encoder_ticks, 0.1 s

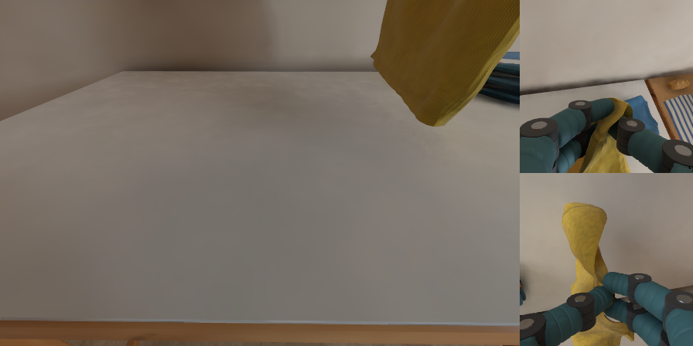R joints 140 86 -52 108 126 -110 -21, 370 -210 1227, 26 22 -94, -4 98 21, 0, tips 0 -4 141, 12 6 144, -12 4 144. L joints 145 23 -73 49 -84 62 -39, 629 -209 1228, 54 -55 -63, -37 -83 41, 0, tips 0 5 145, 12 -2 146, -12 -6 148. Torso joints 392. Base. Head 0 37. Camera 183 0 931, 80 0 -60, 0 -100 0
3645,3022,1459,3277,3486,798,1814,0,0,-4,141,12,6,144,-12,4,144,3701,2305,1215,2601,1094,2750,1604,0,0,5,145,12,-2,146,-12,-6,148,392,0,0,2048,2049,2471

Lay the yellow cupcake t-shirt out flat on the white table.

3643,2984,1450,3289,3488,807,1853,0,0,16,128,12,-13,134,-12,-13,135,3686,2335,1211,2645,1097,2763,1621,0,0,-24,125,12,21,132,-12,21,132,392,0,0,2048,2048,2470
